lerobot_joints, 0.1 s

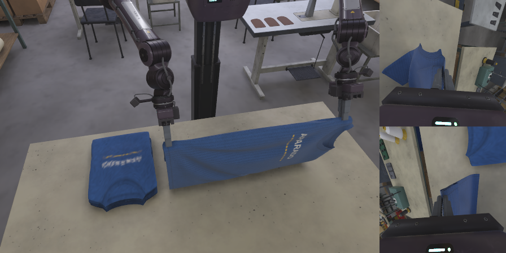R joints 101 44 -119 75 -44 -4 33, 697 -314 347, 52 0 -86, -86 0 -52, 3. L joints 101 44 -119 76 -45 -4 33, 695 311 349, 52 0 -86, 86 0 52, 5. Torso joints 946. Base. Camera 1242 -337 1000, -67 12 -73, 18 98 -1
{"right_j1.pos": 100.7, "right_j2.pos": 44.2, "right_j3.pos": -119.1, "right_j4.pos": 74.8, "right_j5.pos": -44.4, "right_j6.pos": -4.0, "right_j7.pos": 33.2, "right_grip.pos": 3, "left_j1.pos": 101.1, "left_j2.pos": 44.3, "left_j3.pos": -118.9, "left_j4.pos": 75.7, "left_j5.pos": -45.0, "left_j6.pos": -4.4, "left_j7.pos": 33.3, "left_grip.pos": 5, "t1.pos": 945.9, "forward.pos": 0.0, "left.pos": 0.0, "turn_left.pos": 0.0}

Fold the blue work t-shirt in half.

{"right_j1.pos": 98.5, "right_j2.pos": 42.3, "right_j3.pos": -119.0, "right_j4.pos": 71.1, "right_j5.pos": -42.4, "right_j6.pos": -3.2, "right_j7.pos": 32.3, "right_grip.pos": 2, "left_j1.pos": 98.9, "left_j2.pos": 42.9, "left_j3.pos": -118.9, "left_j4.pos": 72.8, "left_j5.pos": -42.3, "left_j6.pos": -4.5, "left_j7.pos": 32.5, "left_grip.pos": 3, "t1.pos": 945.9, "forward.pos": 0.0, "left.pos": 0.1, "turn_left.pos": 0.0}
